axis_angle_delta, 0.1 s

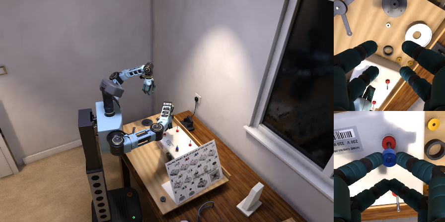R 482 117 249, 1 0 -100, -12 99 0, 11, tips 19 -13 129, 19 14 130, -19 5 127, -19 -5 126. L 392 377 444, 0 -1 -100, 76 65 0, 28, tips 19 22 131, 19 -22 131, -19 -22 131, -19 22 131. Base. Camera 44 -1397 1607, 22 77 -60, 97 -26 3

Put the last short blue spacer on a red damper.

right position: 0.0 0.0 -1.0; rotation: 0.57 0.82 -0.02 0.3; gripper: 0.0; thumb: 0.0 1.9 -0.9; index: 0.0 -3.1 -1.8; middle: 0.0 -2.2 -1.4; ring: 0.0 2.1 -1.4
left position: 0.0 0.0 0.0; gripper: 2.8; thumb: 0.0 0.0 0.0; index: 0.0 -0.1 0.1; middle: 0.0 0.0 0.0; ring: 0.0 0.0 0.0
base: 0.0 0.0 0.0
